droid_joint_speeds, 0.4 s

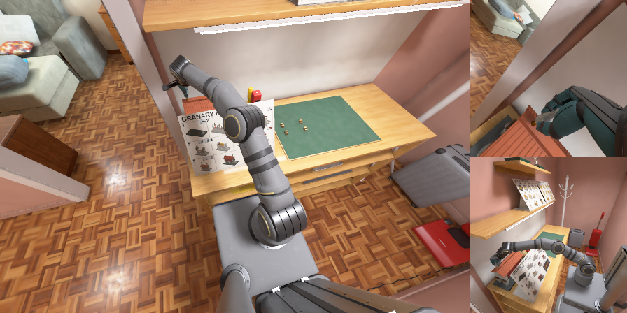R joints -7 52 28 46 -42 47 31, 686 201 250, 10 1 -99, 99 9 10, 12, tips 12 26 104, 18 51 105, 3 49 106. Torso joints 578. Base. Head -15 58. Camera 7 142 716, 51 -14 -85, -26 -97 0

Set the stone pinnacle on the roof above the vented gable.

[0.02, 0.00, 0.02, 0.05, -0.05, -0.03, 0.04, 1.00, 0.000, 0.000, 0.000, 0.000, 0.000, 0.000, 0.000, 0.000, 0.000, 0.000, 0.000, 0.000, 0.000, 0.00, 0.00]
